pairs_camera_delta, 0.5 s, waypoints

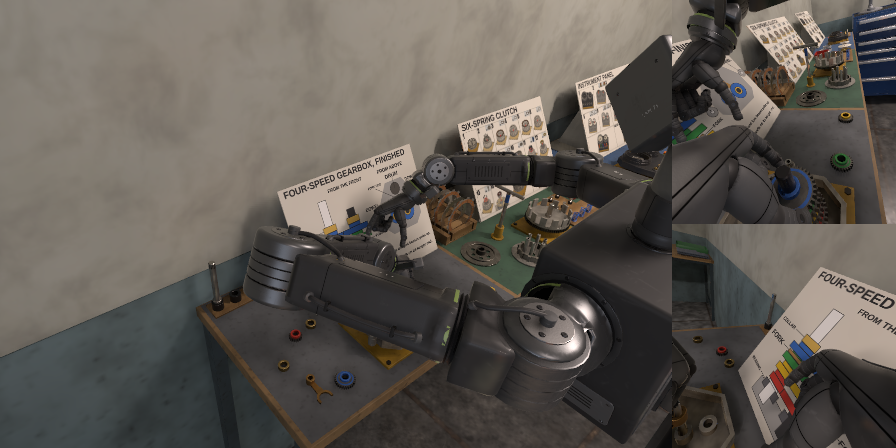R 113 38 1130, -11 98 17, -98 -13 14, 48, tips 13 -2 105, 13 81 105, 6 36 62, -9 34 55, -18 33 50. L 161 142 1047, 39 80 45, -19 55 -81, 28, tips 13 -11 104, 12 -66 105, 5 -38 52, -8 -35 47, -19 -35 43. Base. Camera 825, 3 -82 -57

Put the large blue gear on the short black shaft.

R: position x=+0 y=+0 z=+0 rotation rx=+0.0 ry=+0.7 rz=+0.3 grip=+1 thumb thumb_x=+0 thumb_y=+0 thumb_z=+0 index index_x=+0 index_y=+0 index_z=+0 middle middle_x=+0 middle_y=+1 middle_z=-1 ring ring_x=+0 ring_y=+0 ring_z=+0 little little_x=+0 little_y=+0 little_z=+0 | L: position x=-2 y=-1 z=+0 rotation rx=+0.1 ry=+0.6 rz=+0.3 grip=+2 thumb thumb_x=+0 thumb_y=+1 thumb_z=+0 index index_x=+0 index_y=-2 index_z=+0 middle middle_x=+0 middle_y=+0 middle_z=+0 ring ring_x=+0 ring_y=+1 ring_z=+0 little little_x=+0 little_y=+1 little_z=+1 | base forward=+0 left=+0 turn_left=+0.0
